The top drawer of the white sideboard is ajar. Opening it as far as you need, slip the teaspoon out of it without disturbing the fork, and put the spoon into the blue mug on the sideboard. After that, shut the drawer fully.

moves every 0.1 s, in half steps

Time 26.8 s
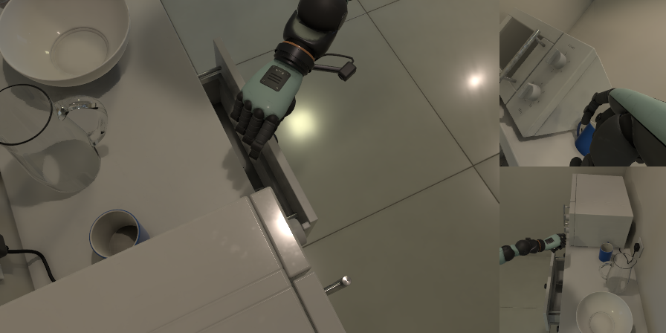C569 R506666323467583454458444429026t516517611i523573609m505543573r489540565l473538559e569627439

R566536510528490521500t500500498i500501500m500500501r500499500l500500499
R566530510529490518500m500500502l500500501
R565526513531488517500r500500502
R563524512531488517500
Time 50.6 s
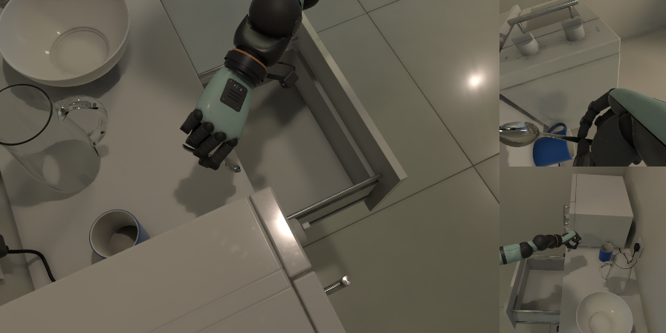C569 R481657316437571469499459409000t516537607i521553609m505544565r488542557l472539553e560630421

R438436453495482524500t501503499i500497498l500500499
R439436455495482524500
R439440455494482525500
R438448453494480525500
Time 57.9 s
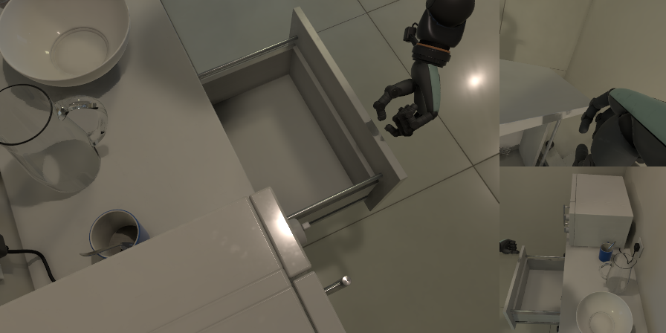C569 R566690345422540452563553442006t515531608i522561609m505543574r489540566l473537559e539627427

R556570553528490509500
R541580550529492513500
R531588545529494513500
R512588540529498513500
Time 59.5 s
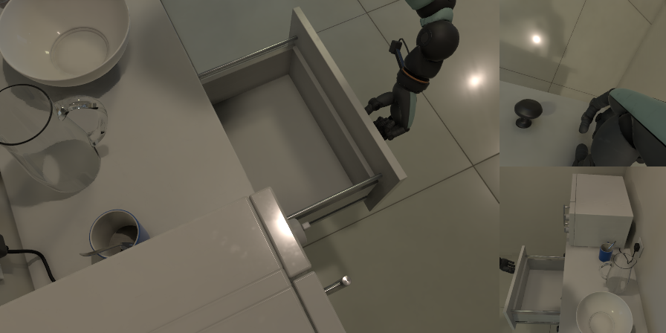C569 R563722357418543463554578470005t516532608i522561609m505543574r489540566l473537559e549629422

R452500477
R436502470
R428502468
R425500467
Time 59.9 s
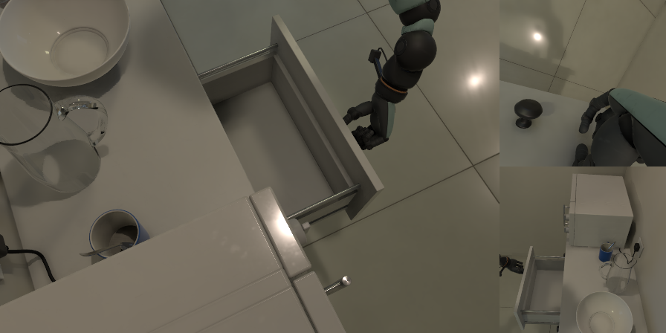C569 R550722351417542463554579470005t515532608i522561609m505543574r489540566l473537559e548629427

R424500466t500499501
R424500466
R424500466
R424500466
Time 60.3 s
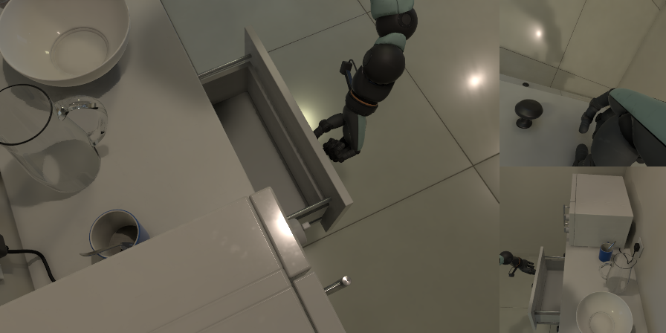C569 R537722345417542463554579470005t515532608i522561609m505543574r489540566l473537559e553629432

R421500465
R418500463
R416500459
R413500458
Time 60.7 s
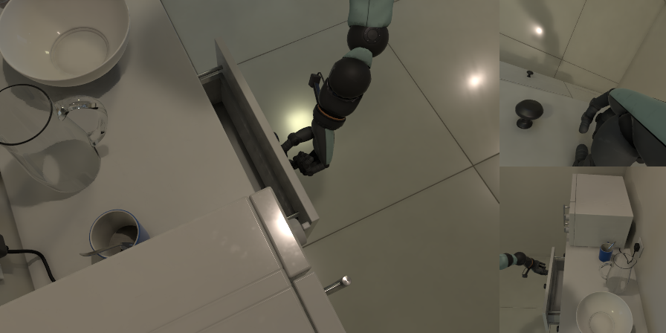C569 R518722336417542462554579470006t515531609i522561609m505543574r489540566l473537559e558629427

R417500461
R424500466t501499500
R436500470
R446500476
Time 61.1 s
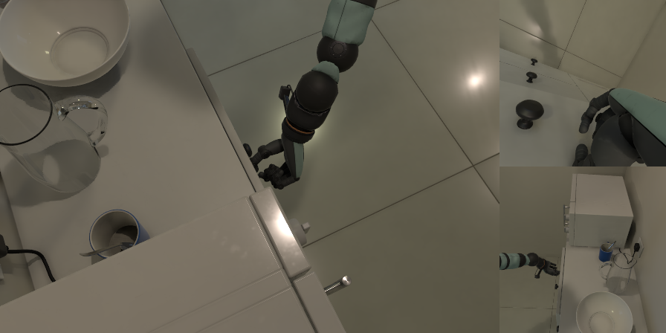C569 R503722330417542462554579470006t515532608i522561609m505543574r489540566l473537559e557630417

R458500480t501498500
R468500484
R480500489
R491500496
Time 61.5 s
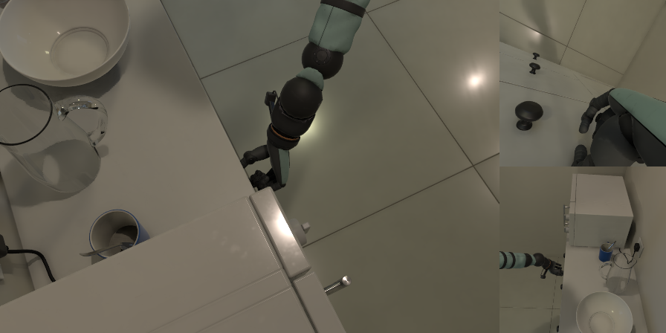C569 R497722327418542462554579470007t516530608i522561609m505543574r489540566l473537559e555630412

Rt499501500
hold
hold
hold
R519500509t500499500i500502500
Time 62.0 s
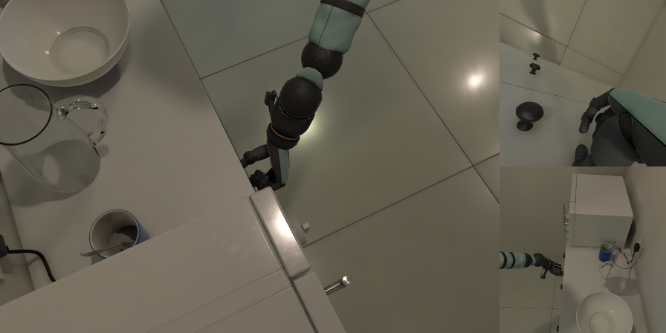C569 R497722327418542462554579470006t515531608i522561609m505543574r489540566l473537559e555630412

R541496518t500495500i500506500
R562488531t500493501i501508501
R573478534t500494500
R579474540t500497500
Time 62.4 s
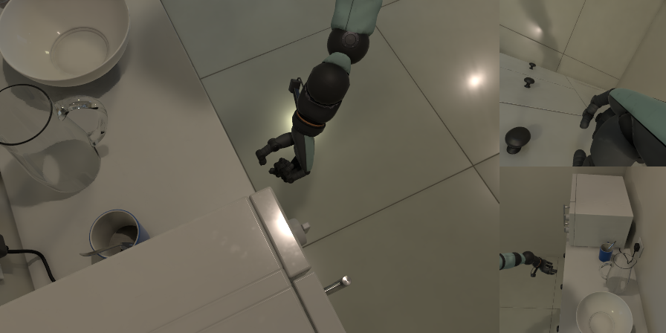C569 R512718334418543462554578470017t515524609i523569610m505543574r489540566l473537559e559630422

R572474536
R544484520
R515494505
hold
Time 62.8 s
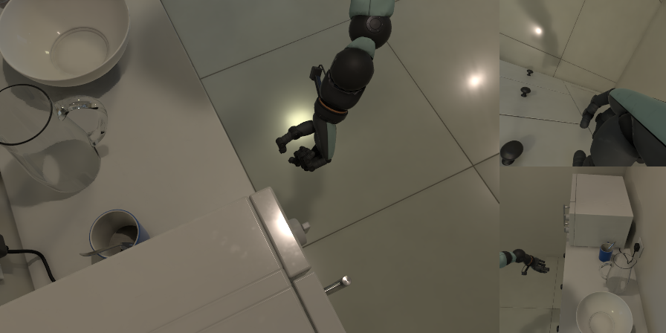C569 R520715338418542462554578470018t515524608i523569610m505543574r489540566l473537559e559629431

hold
hold
hold
hold
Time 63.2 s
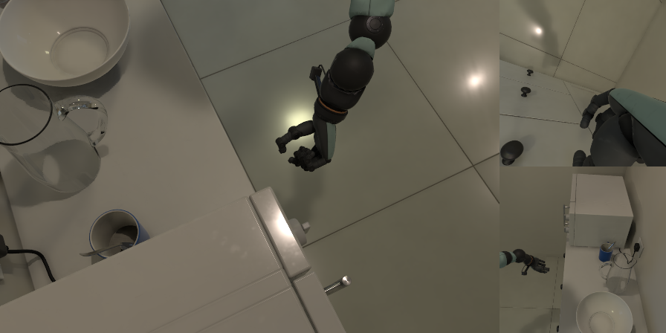C569 R520715338418542462554578470018t515524608i523569610m505543574r489540566l473537559e559629431

hold
hold
hold
hold
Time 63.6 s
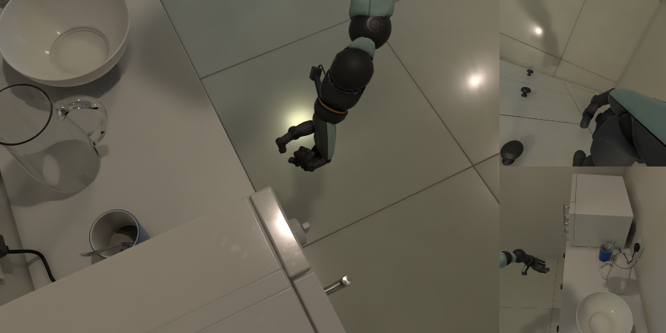C569 R520715338418542462554579470018t515524608i523569610m505543574r489540566l473537559e559629431

done
